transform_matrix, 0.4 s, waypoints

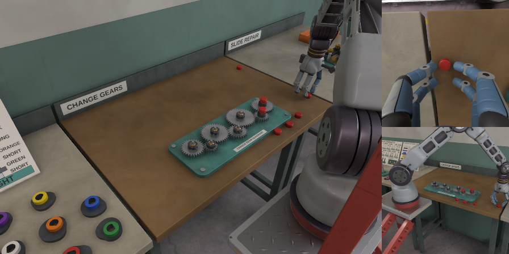R 618 -495 25, 1 0 -100, -2 100 0, 32, tips 19 -24 146, 18 24 146, -18 23 146, -18 -23 146. Base. Camera 169 477 608, 60 -50 -62, -64 -76 0
matrix: -1.000 -0.017 0.007 0.618 -0.017 1.000 -0.002 -0.495 -0.007 -0.002 -1.000 0.025; gripper: 0.032; thumb: 0.019 -0.024 0.146; index: 0.018 0.024 0.146; middle: -0.018 0.023 0.146; ring: -0.018 -0.023 0.146
base: 0.000 0.000 0.000

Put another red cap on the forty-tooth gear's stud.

matrix: -1.000 -0.017 0.007 0.618 -0.017 1.000 -0.002 -0.495 -0.007 -0.002 -1.000 0.017; gripper: 0.031
